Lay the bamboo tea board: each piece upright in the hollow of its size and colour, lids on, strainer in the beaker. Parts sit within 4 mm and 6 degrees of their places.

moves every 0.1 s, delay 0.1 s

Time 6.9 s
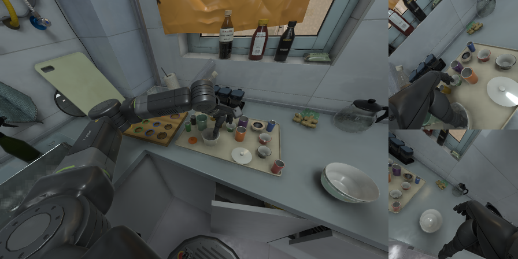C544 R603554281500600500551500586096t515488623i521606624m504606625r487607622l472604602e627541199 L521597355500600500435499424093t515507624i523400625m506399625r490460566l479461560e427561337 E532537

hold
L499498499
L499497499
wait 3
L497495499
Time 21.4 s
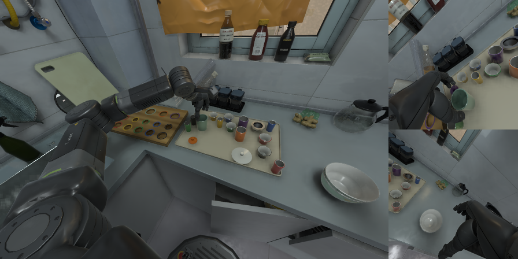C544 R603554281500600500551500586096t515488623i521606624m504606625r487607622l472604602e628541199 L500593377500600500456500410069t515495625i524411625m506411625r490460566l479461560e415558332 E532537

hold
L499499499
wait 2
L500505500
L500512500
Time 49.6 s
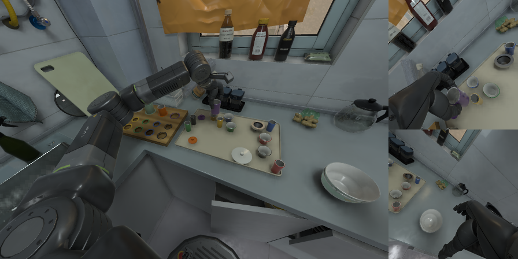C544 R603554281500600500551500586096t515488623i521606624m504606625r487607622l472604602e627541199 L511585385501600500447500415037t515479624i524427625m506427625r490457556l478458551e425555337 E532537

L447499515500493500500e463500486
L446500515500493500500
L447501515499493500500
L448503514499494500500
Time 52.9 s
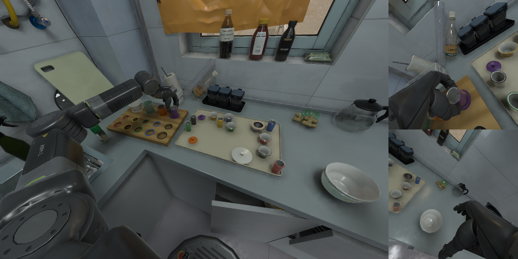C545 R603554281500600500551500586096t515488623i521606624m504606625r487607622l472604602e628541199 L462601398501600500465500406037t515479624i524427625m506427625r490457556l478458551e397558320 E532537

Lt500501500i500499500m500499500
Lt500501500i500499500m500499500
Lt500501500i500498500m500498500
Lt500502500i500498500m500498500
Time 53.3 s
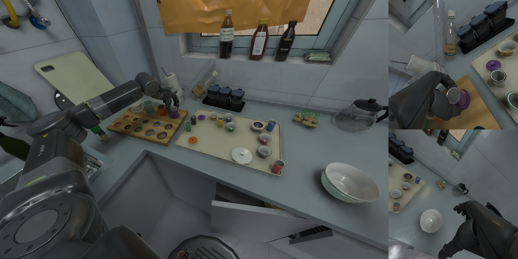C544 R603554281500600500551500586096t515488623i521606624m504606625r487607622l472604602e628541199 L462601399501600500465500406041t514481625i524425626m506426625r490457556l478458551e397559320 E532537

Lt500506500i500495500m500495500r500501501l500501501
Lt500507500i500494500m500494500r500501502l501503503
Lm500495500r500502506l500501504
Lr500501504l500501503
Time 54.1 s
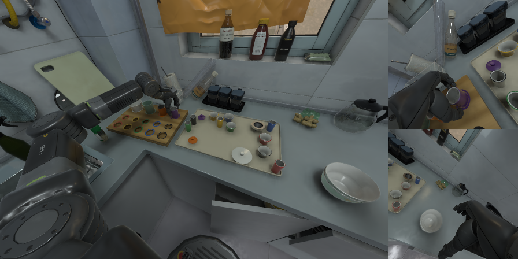C545 R603554281500600500551500586096t515488623i521606624m504606625r487607622l472604602e628541199 L462600399501600500465500406055t515488625i524418626m506418625r490459562l479461558e397558320 E532537

L505477494500501500500t500499500i500501500m500501500r500501504e502494502
L515480486500502500500t500494500i500506500m500506500e503496503
L526485476500504500500t500488500i500512500m500512500r500500502
L536492467500506500500t500489500i500512500m500512500
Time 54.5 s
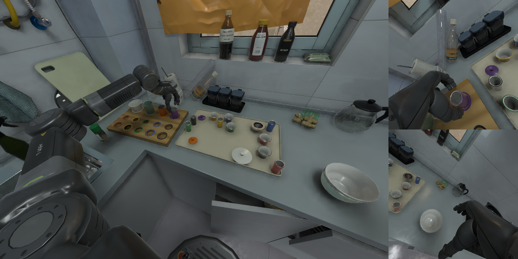C544 R603554281500600500551500586096t515488623i521606624m504606625r487607622l472604602e628541199 L467593395502600500463500407048t515485625i524422626m506422625r490460566l478461559e398556322 E532537

L541494463500508500500t500490500i500506500m500505500
L543497461500508500500t500496500i500505500m500505500
L543499460500509500500t500500499i500502500m500501500
L543501461500509500500t500496498i499505499m500504499r500500499
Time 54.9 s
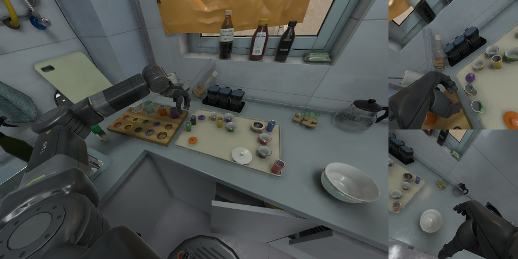C544 R603554281500600500551500586096t515488623i521606624m504606625r487607622l472604602e628541199 L484591380502600500453501412027t515474625i524433626m506432625r490460566l478461559e402557325 E532537

L543501461500510501500t500499500i500501500m500501500r500500499e521500514
L543502461500510500500t500495499i500503499m500503499
L543502461500510500500t501491498i500504499m500504499r500500497l501499498
L543503461500510500500t501487497i499506498m500506498
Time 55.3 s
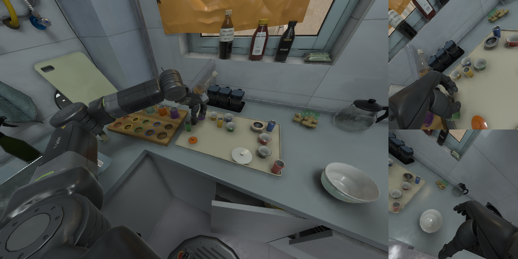C544 R603554281500600500551500586096t515488623i521606624m504606625r487607622l472604602e628541199 L502592364501600500441501419020t515471624i524436625m506435625r490460565l478461559e411558331 E532537

L542503461500509500500t499504501i500497501m500498501r500500501l500500501
L543504460500509500500e537503515
L543505461500509500500t499508502e540502514
L542506461500509500500t500503501r500500501e542504512
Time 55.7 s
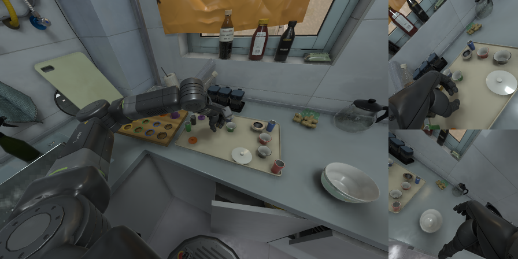C544 R603554281500600500551500586096t515488623i521606624m504606625r487607622l472604602e627541199 L520594348500600500431500428021t515471624i524435625m506435625r490460565l478461559e426560337 E532537

L541509462500508500500e544507509
L536512467500506500500e540508506
L528514474500505500500
L516514484
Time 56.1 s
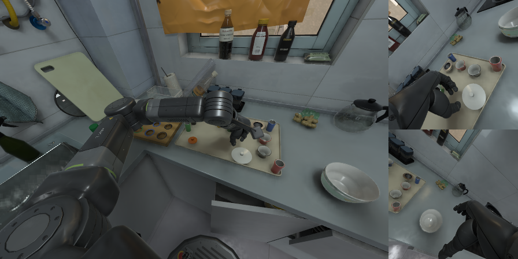C544 R603554281500600500551500586096t515488623i521606624m504606625r487607622l472604602e627541200 L536599334500600500424500435023t515472624i524434626m506434625r490460566l478461560e442563340 E532537

L506512493
L500509499
L499505500
hold
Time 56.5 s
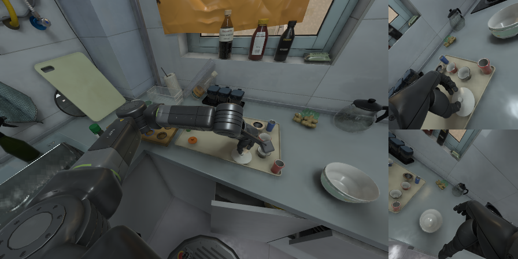C544 R603554281500600500551500586096t515488623i521606624m504606625r487607622l472604602e627541199 L539604332500600500423500436023t515472624i524434626m506434625r490460566l478461560e444565340 E532537

hold
L499499500
hold
L498499500
L497499500
hold
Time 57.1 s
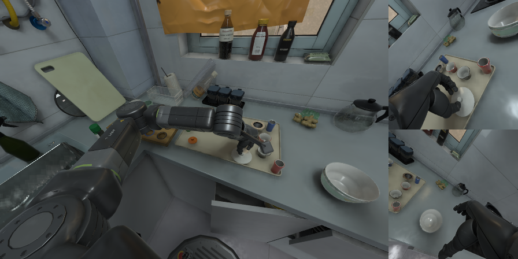C544 R603554281500600500551500586096t515488623i521606624m504606625r487607622l472604602e627541199 L539604332500600500423500436023t515472624i524434626m506434625r490460566l478461560e444566340 E532537

L499500500
hold
L499499500
hold
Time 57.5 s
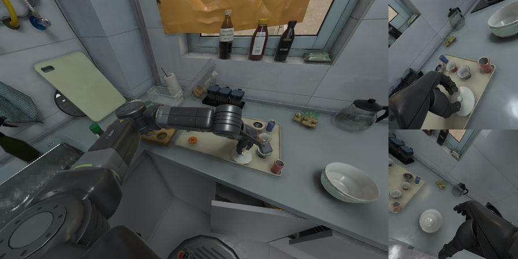C544 R603554281500600500551500586096t515488623i521606624m504606625r487607622l472604602e627541199 L539604332500600500423500436023t515472624i524434626m506434625r490460566l478461560e444566340 E532537

L499501500
L499507499
L499511499
L499512499t500499500i500501500m500501500
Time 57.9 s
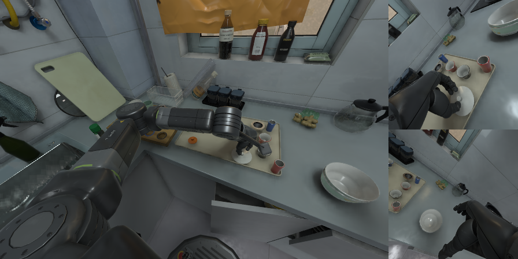C544 R603554281500600500551500586096t515488623i521606624m504606625r487607622l472604602e627541199 L539607332500600500423500436023t515472624i524434626m506434625r490460566l478461560e444567339 E532537

L499511500t500496500i500502500
L499508500t501492498i500504499m500503499r500500498l501500498
L499504500t500498500i500502500m500501500r500499500l501500500
Lt500501500m500501500r500500501
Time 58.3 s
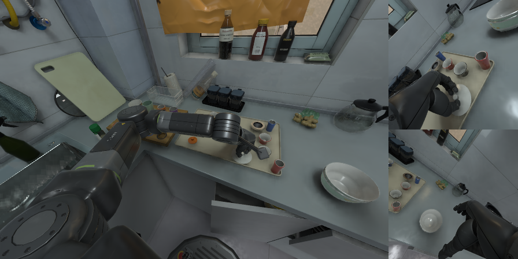C544 R603554281500600500551500586096t515488623i521606624m504606625r487607622l472604602e627541200 L539610332500600500423500436016t515468624i524437625m506436625r490459565l479461559e443569339 E532537

Lt500503500i500502500m500502500r500500501l500500501
Li500505500m500505500
hold
Lt500501501i500505500m500505500
Lt500501501i500506500m500505500
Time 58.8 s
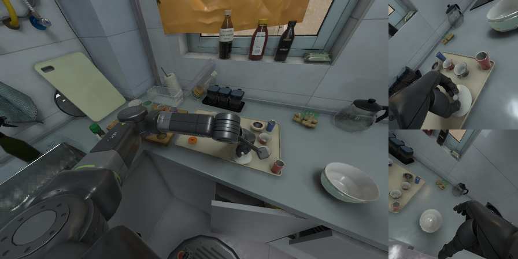C544 R603554281500600500551500586096t515488623i521606624m504606625r487607622l472604602e627541200 L539610332500600500423501436015t515471624i524441626m506441625r490460566l479461560e443569339 E532537

Li500506499m500505500
Li500507499m500505500
Lt500498500m500503500
Lt500493499i499503499m500501499r500500499l500500499
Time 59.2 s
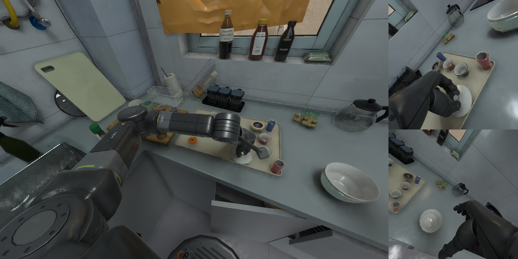C544 R603554281500600500551500586096t515488623i521606624m504606625r487607622l472604602e627541199 L539610332501600501423501436010t515471625i525446626m506446626r490460566l479461560e443569339 E532537

Lt501489497i498504498m500503498r500500497l500500498
L498500498t501488496i498505497m500504497l501500497
L498497499t501490497r500500497
L498493499t501489497i498508497m499506497r500500497l501499497
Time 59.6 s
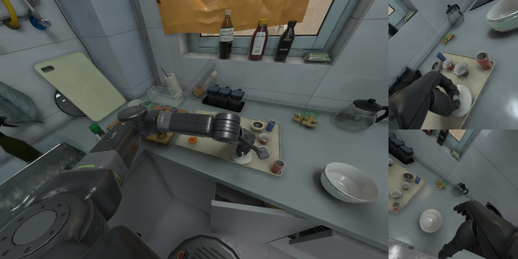C544 R603554281500600500551500586096t515488623i521606624m504606625r487607622l472604602e627541199 L539610332500600500423500436007t515467624i524446625m507446625r490460563l479461557e443569339 E532537

L499485499i498508498r500500497
L499481499r500500497l500500498
L499483499m500505498r500500497l500500498
L499488499e501491501
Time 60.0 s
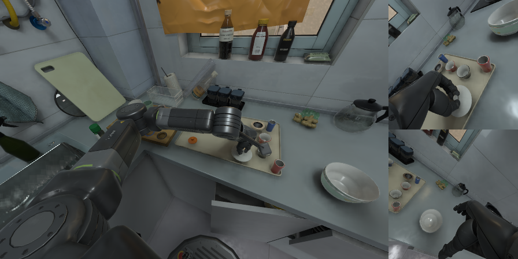C544 R603554281500600500551500586096t515488623i521606624m504606625r487607622l472604602e627541199 L538604332500600500423500436006t515468624i524447626m506447624r490460559l479460554e444566340 E532537

L499493500r500499498l500499498
hold
hold
Lr499499499l500499499
hold
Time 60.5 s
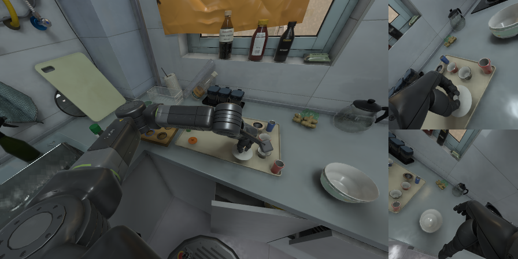C544 R603555281500600500551500586096t515488623i521606624m504606625r487607622l472604602e627541199 L539603332500600500423500436006t515468624i524447626m506447625r490459557l478459552e444565340 E532537

L498495501
L495491502r500499499
L486486508500498500500
L474484516500496500500
L463484524500494500500
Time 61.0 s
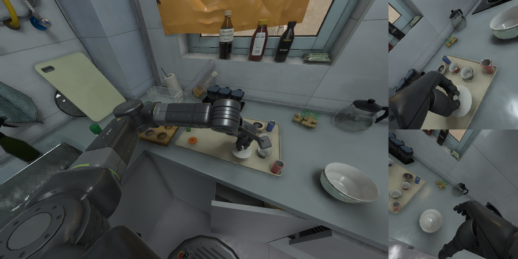C544 R603555281500600500551500586096t515488623i521606624m504606625r487607622l472604602e627541199 L535599334500600500424500435006t515468624i524447626m506447625r490458556l478459551e438562340 E532537

L457486528500493500500
L454489530500492500500
L453491530500492500500e454492486
L453492530500491499500e456491483
